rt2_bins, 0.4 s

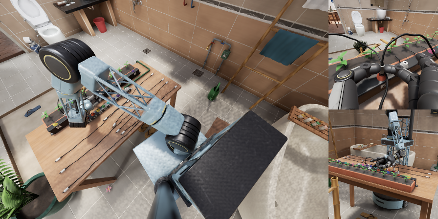R 789 338 100, 90 -31 -32, -33 -95 -1, 6, tips 0 -18 158, 30 95 176, 0 11 159, -30 94 176. Base. Camera -8 163 830, 39 -30 -87, -61 -79 0

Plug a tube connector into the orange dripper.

0 129 127 129 128 128 128 255 128 124 131 128 128 128 128 134 135 128 128 128 128 128 128
